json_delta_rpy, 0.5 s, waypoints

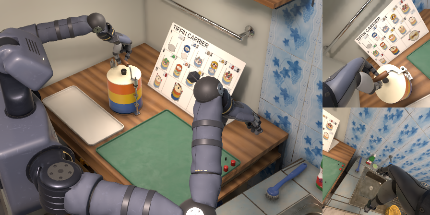R 569 -227 392, 0 0 -100, 100 0 0, 96, tips 15 -12 123, 21 106 124, 4 106 125, -13 107 122, -28 104 102. L 546 490 229, -3 3 -100, -98 -18 2, 8, tips 16 -30 124, 16 -61 126, 7 -45 63, -10 -43 56, -22 -41 51. Base. Camera -93 -1064 1332, 36 69 -63, 88 -47 -1

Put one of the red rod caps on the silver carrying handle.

{"right": {"position": {"x": -0.1, "y": -0.1, "z": 0.0}}, "left": {"position": {"x": -0.1, "y": 0.0, "z": 0.3}, "grip": 0.18, "thumb": {"thumb_x": 0.0, "thumb_y": 5.3, "thumb_z": 0.0}, "index": {"index_x": 0.0, "index_y": -9.1, "index_z": -0.1}, "middle": {"middle_x": 0.0, "middle_y": 1.7, "middle_z": 6.6}, "ring": {"ring_x": 0.0, "ring_y": 1.8, "ring_z": 4.9}, "little": {"little_x": 0.5, "little_y": 1.7, "little_z": 4.5}}, "base": {"forward": 0.0, "left": 0.1, "turn_left": 0.0}}
